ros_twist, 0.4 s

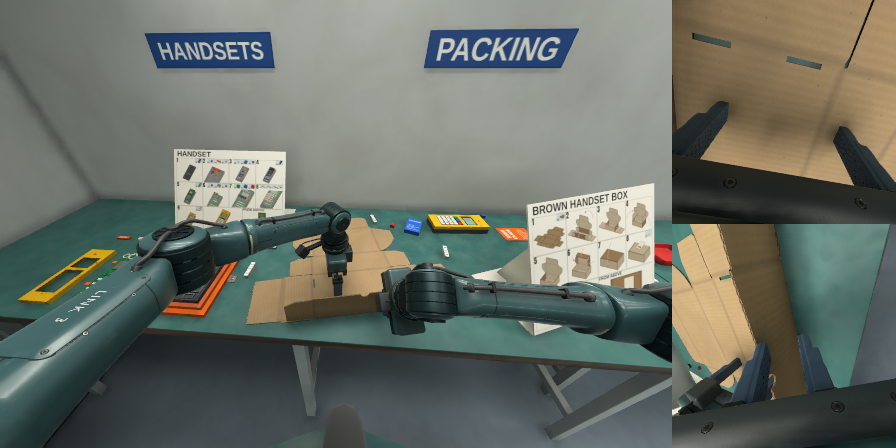R 431 -102 75, 54 9 -84, -83 -14 -54, 30. L 551 18 15, 0 -1 -100, 99 16 0, 109. Base. Camera 116 2 505, 82 2 -57, 3 -100 0

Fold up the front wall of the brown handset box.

right_twist: {linear: {x: 0.060, y: 0.010, z: 0.009}, angular: {x: 0.02, y: 0.11, z: 0.00}}
right_gripper: {position: 0.030}
left_twist: {linear: {x: 0.000, y: 0.000, z: 0.000}, angular: {x: 0.00, y: 0.00, z: 0.00}}
left_gripper: {position: 0.110}
cmd_vel: {linear: {x: 0.000, y: 0.000}, angular: {z: 0.000}}
